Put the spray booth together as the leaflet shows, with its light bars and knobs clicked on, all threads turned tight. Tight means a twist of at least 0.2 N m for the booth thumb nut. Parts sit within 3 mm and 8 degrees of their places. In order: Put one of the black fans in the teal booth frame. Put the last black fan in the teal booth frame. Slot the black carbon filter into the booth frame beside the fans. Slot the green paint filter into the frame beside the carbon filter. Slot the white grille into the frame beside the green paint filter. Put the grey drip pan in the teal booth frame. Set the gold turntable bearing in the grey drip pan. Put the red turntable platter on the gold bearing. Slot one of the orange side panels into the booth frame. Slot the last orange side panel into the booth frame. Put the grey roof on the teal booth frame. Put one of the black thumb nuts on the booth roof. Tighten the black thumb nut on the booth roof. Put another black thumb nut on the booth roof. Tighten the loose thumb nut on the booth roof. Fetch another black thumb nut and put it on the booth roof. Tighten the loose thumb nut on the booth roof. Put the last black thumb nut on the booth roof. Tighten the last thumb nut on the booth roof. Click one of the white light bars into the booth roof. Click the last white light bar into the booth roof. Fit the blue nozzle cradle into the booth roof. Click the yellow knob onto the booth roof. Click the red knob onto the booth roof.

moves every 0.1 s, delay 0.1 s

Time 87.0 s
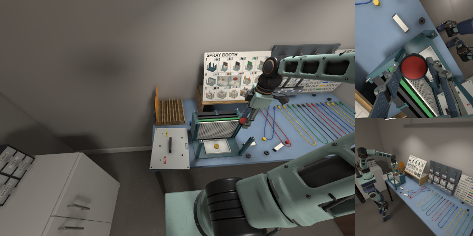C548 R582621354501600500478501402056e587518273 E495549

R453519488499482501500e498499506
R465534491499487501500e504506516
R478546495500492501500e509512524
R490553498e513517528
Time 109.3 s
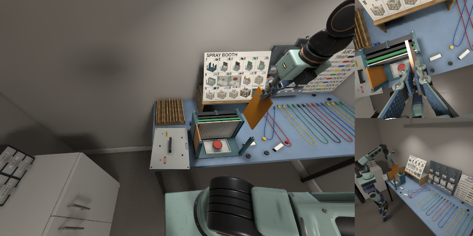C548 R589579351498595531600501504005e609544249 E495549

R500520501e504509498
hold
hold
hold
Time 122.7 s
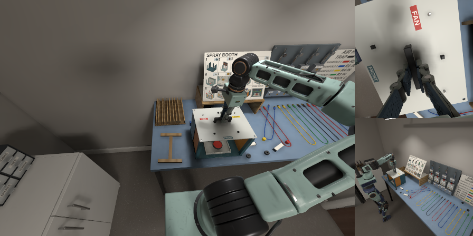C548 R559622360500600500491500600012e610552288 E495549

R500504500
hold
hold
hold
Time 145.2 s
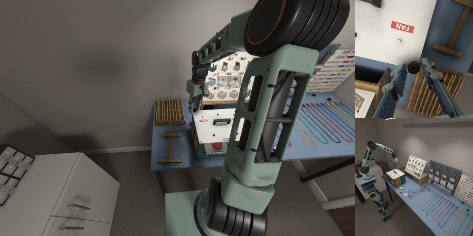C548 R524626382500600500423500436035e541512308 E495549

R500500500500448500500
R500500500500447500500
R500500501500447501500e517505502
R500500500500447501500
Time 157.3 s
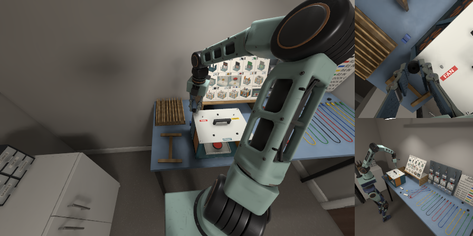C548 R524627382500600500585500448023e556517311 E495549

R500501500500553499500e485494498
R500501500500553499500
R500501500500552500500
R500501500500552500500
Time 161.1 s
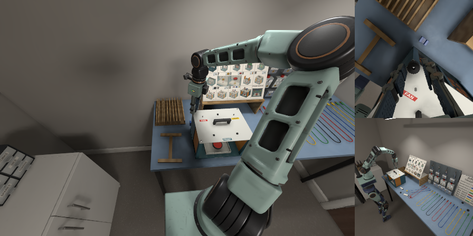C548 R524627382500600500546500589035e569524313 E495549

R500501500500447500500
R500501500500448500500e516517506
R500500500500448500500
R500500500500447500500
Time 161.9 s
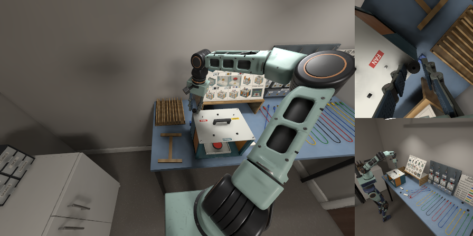C548 R524627382500600500410500544035e582540318 E495549

R500501500500489500500
R500500500
hold
R500500500500501500478
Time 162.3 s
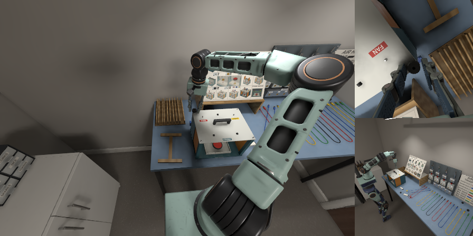C548 R524627382500600500404500527035e583542319 E495549

hold
R500500500500505500500
R500500500500522500500e497495498
R500500500500540500500
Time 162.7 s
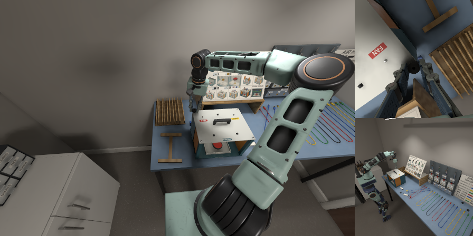C548 R524627382500600500406500534024e583541319 E495549

R500500500500548500500
R500500500500550500500e489484495
R499500500500550500500
R499500500500550500500
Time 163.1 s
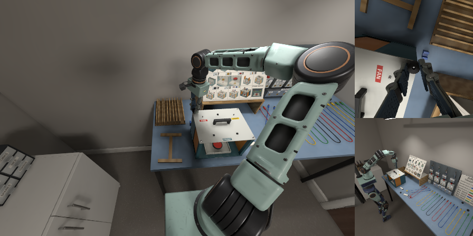C548 R524627382500600500452500588024e579535317 E495549

R499500500500550500500e486485496
R499500500500551500500
R499500500500550500500
R499500500499550499500e484487497
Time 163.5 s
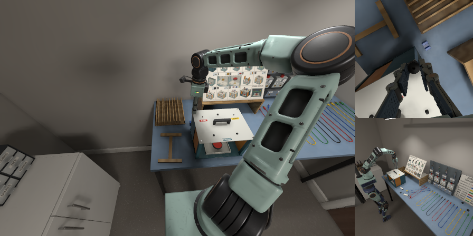C548 R524627382499600501527500596024e573528314 E495549

R499500500499550500500
R500500500500550500500
R500500500500550500500
R500500500500550500500e484491497
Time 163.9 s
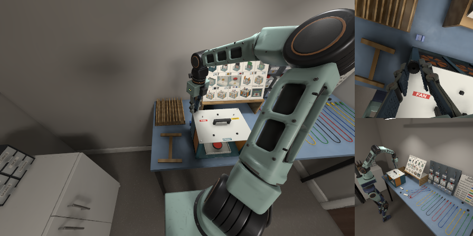C548 R524627382500600500586500552024e565522312 E495549

R500500500500551500500
R500500500500551500500
R500500500499551500500e484492499
R500500500499548500500
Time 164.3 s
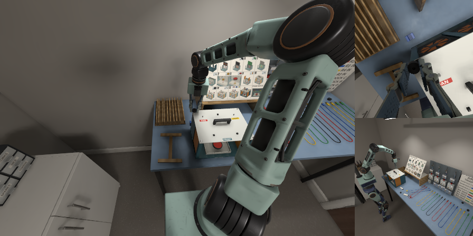C548 R524627382500600501598500479023e558517311 E495549

R500500500500531500500
hold
R500500500500504500500
hold
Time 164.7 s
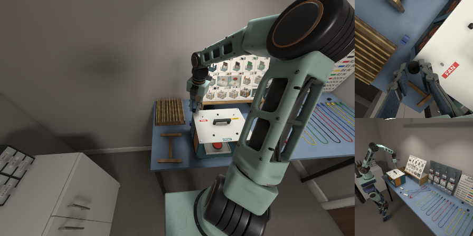C548 R524627382500600500585500447023e554516310 E495549

R500500500500505500500
R500500500500517500500
R500500500500530500500e493498499
R500500500500536500500
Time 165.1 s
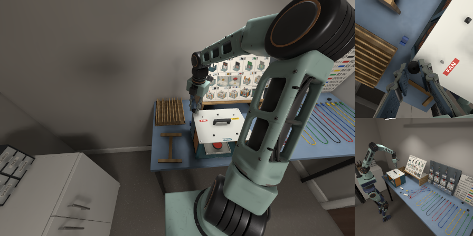C548 R524627382500600500575501434023e553515310 E495549

R500500500500535500500
R499500500500522500500
hold
R500500500
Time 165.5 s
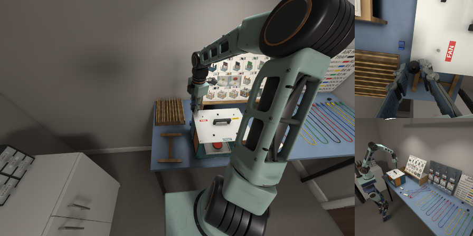C548 R524627382500600500545501411025e549514310 E495549

hold
R500500500500503500500
R500500500500515500500
R500500500500529500500
R500500500500534499500e493498500
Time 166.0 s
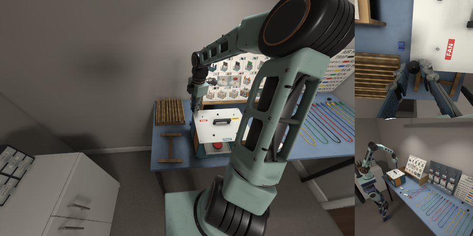C548 R524627382500600500537501407025e548514309 E495549

R500500500500532500500
R500500500500520500500
hold
hold
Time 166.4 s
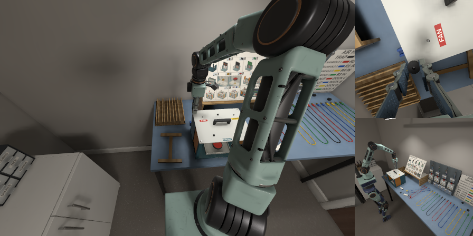C548 R524627382500600501497501400024e546513309 E495549

hold
R501500500500517500500
R501500500500531500500
R500501500500536500500
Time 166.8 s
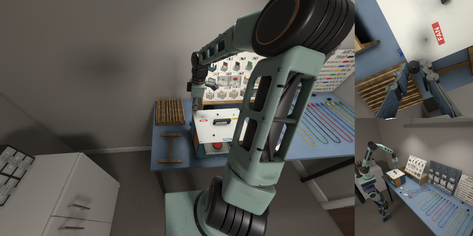C548 R524627382500600501486501401025e545513309 E495549

R499501500499533500500
R500500500499521500500
R500500500
hold
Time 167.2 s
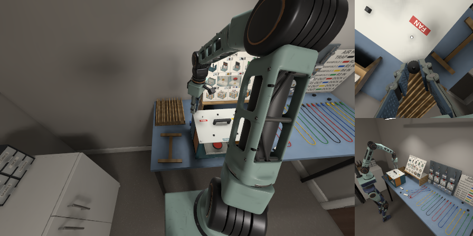C548 R524627382499600500445500416024e541512309 E495549

hold
R500500500500500500512
hold
hold
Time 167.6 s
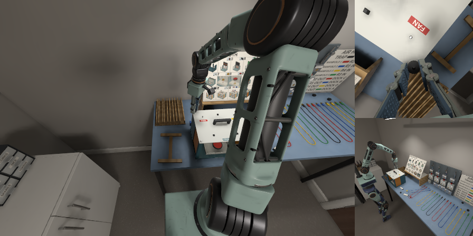C548 R524627382500600500444500417026e541512309 E495549

hold
hold
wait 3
Re507502501
Re516504502
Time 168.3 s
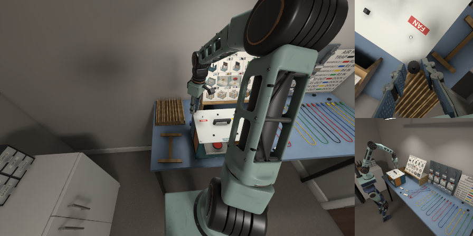C548 R524627382500600500445500417036e541512309 E495549

R501501500e522506503
Re524507503
Re526509503
Re527511504
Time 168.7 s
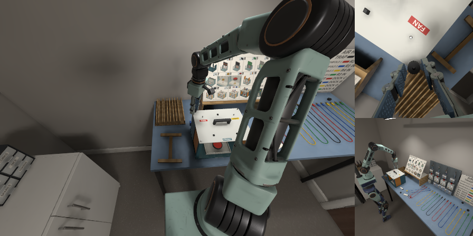C548 R524627382500600500445500417036e550514310 E495549

R500500500500500500500e527513505
Re527515505
Re528517506
Re529520507
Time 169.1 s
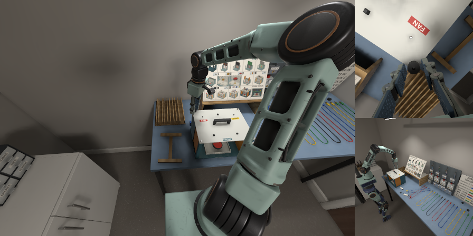C548 R524627382500600500445500417036e561520312 E495549

Re529523508
R500500500e527525508
Re517517505
hold
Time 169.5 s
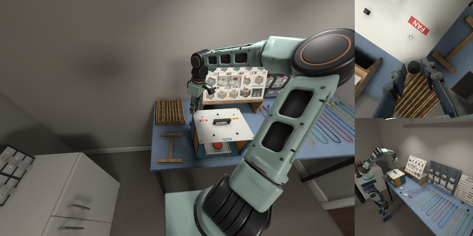C548 R524627382500600500445500417036e574529315 E495549

hold
R500497499500500500505
R500479492e490479485
R502460484e479460468
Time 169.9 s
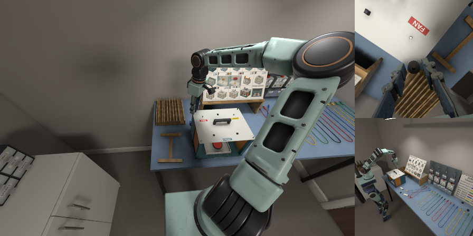C549 R524626381500600500444500417040e575530315 E495549

R506453478500498500500e476457459
R513458476500495500500e486468458
R527472476499491500500e502481461
R539485476499488500500e514491465
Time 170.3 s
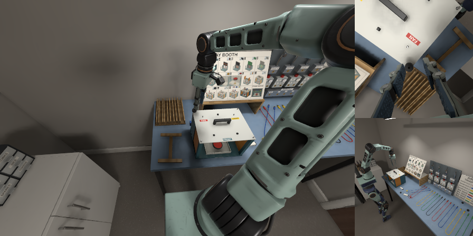C548 R528607372500600501449501414041e568514299 E495549

R546499478499485500500e521499469
R548507480499484500500e524504473
R548510481499484500500e526508476
R548510481499484500500e526510477
